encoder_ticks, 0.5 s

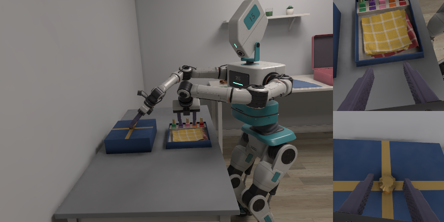R joints 98 16 -116 57 -115 64 84, 748 -235 121, 59 -34 -73, -50 -87 0, 60. L joints 93 34 -85 72 -56 86 -72, 510 89 187, -21 -54 -82, -93 37 0, 60. Torso joints 313. Base. Camera 966 1265 648, -27 -92 -29, -95 31 -8
3163,2226,733,2696,744,2772,2998,60,3103,2432,1081,2868,1406,3027,1227,60,313,0,0,2048

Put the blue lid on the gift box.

3149,2225,727,2696,732,2761,3011,20,3104,2432,1081,2867,1406,3027,1227,60,313,0,0,2048
